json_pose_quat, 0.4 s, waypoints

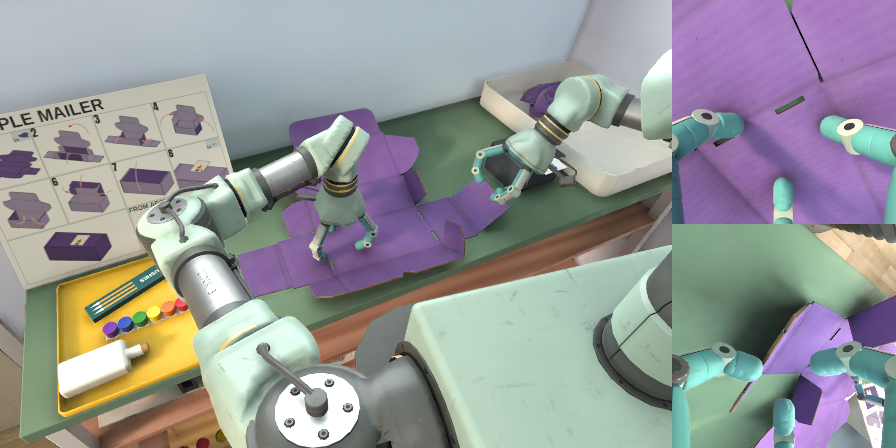R 508 -246 59, -1 56 -83, -10 82 56, 43, tips 0 -27 129, 27 15 132, -26 15 133. L 494 78 12, 1 0 -100, 99 10 1, 68, tips 0 41 141, 39 -22 141, -34 -21 140. Base. Camera -54 231 665, 67 -18 -73, -26 -97 0
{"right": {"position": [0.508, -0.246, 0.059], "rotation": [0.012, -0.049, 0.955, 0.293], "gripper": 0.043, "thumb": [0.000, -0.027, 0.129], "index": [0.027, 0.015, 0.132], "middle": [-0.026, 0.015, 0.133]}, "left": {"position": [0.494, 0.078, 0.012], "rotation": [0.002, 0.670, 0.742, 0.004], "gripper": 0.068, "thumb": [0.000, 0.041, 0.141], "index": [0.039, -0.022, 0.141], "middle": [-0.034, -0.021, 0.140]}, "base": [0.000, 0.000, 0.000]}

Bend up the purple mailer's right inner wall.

{"right": {"position": [0.504, -0.208, 0.085], "rotation": [0.012, -0.055, 0.921, 0.387], "gripper": 0.042, "thumb": [0.000, -0.026, 0.133], "index": [0.027, 0.016, 0.133]}, "left": {"position": [0.492, 0.078, -0.001], "rotation": [-0.001, 0.672, 0.740, 0.001], "gripper": 0.053, "thumb": [0.000, 0.039, 0.141], "index": [0.033, -0.019, 0.141], "middle": [-0.033, -0.020, 0.141]}}
